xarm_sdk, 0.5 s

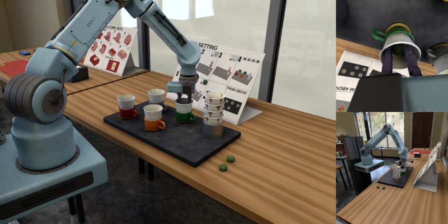R 596 42 68, 0 0 -100, -70 71 0, 25. Base. Camera -80 -750 505, 54 74 -41, 80 -59 -1
arm.set_servo_cartesian([595.5, 41.9, 68.1, -179.9, 0.1, -135.6])
arm.set_gripper_position(290)
base.move(0.0, 0.0, 0.0)

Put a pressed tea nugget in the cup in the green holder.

arm.set_servo_cartesian([595.5, 41.5, 58.1, -180.0, 0.2, -135.6])
arm.set_gripper_position(221)
base.move(0.0, 0.1, 0.0)
